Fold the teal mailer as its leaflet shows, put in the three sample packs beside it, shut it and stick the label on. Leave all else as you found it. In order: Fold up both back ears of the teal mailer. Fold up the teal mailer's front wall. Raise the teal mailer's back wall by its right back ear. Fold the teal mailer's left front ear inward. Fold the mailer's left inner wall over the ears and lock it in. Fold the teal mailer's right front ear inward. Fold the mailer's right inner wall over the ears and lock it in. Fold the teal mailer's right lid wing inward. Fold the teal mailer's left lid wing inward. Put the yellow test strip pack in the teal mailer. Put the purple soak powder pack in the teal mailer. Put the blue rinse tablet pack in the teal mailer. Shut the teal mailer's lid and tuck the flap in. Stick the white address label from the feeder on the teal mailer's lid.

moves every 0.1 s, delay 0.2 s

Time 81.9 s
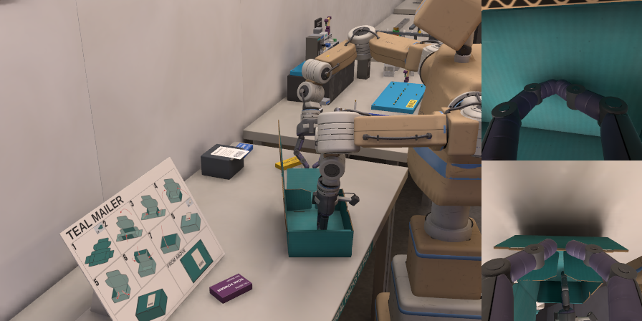C523 R552691676496588452600500493003t500489643i500509643e601606730 L550710604491598519493519402000t500500643i500490645e550613544

R501497498t500489504
R501498497t500493502i500507502
Ri500506502
R501499499 L500499499500500500500
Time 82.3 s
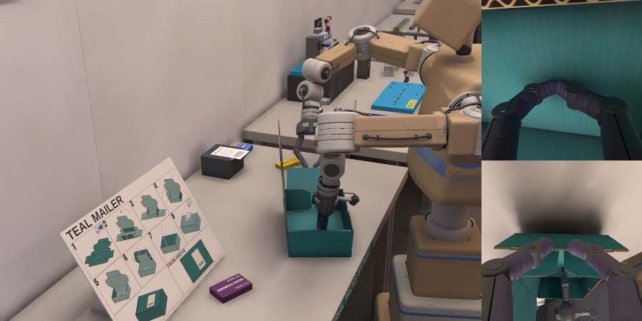C523 R552690675496587451600500493018t500481647i500516646e601606730 L550710604491598519493518402000t500500643i500491645e550613544

Rt500499500i500505502
R501498499i500504501
Rt500502499i500502500
Rt500503500i500501500 L503500499
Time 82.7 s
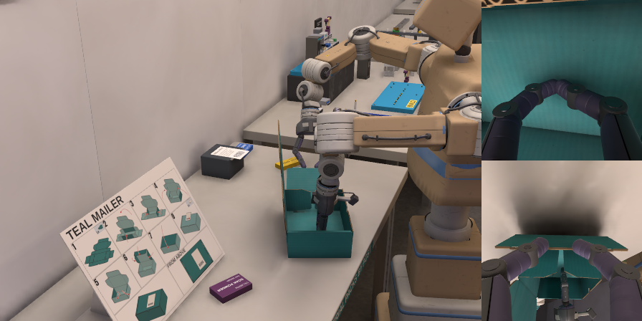C523 R551690676497587451600500493025t500478647i500520647e601606730 L550710604492598519493519402000t500501643i500491646e550613544

R501498498t500503500i500499500
R500492488494500500500t500502500 L502504498
R499485476488500501500i500498499 L502508497499500500500
R499484468485502500500i500498499 L503509497
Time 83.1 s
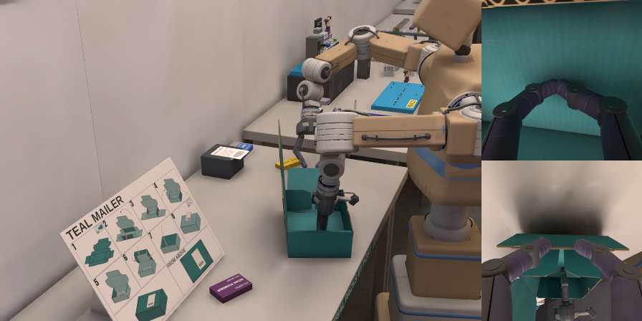C523 R552690675497587450600500493023t500481647i500521647e601606731 L550710604491598519493518402000t500501643i500491646e550613544

R498486467486505498500
R498488470491506496500i500499500
R499488474496505496500t500496499i500503500
R500490480499506495500t500484499i500517500
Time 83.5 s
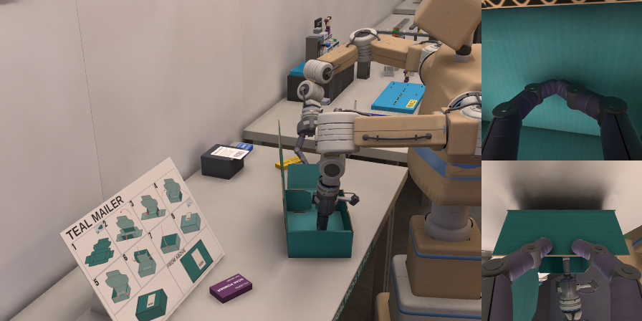C523 R551683662496575434599496489020t500481646i500518646e602609731 L550710604491598519494519402000t500500643i500491645e550613544

R502493486500507494500t500484500i500522500
R502496492501508493500i500522500
R502496494501510492500i500516499 L503509497498500500500
R501496495503511490500i500510499
